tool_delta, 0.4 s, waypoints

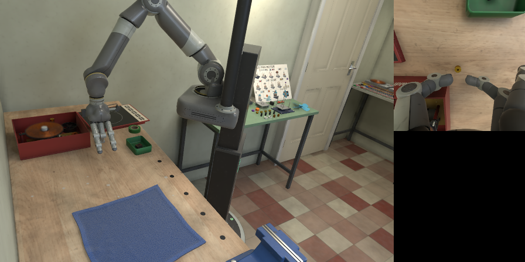R -363 684 1147, 2 100 -3, 54 -4 -84, 25, tips 0 -25 158, 30 125 157, 0 23 160, -30 124 157. Base. Camera 1615, 5 46 89, 99 -12 0

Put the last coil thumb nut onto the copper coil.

R500498538500500500501t500500500i500500501m500500500r500501500 B500500500
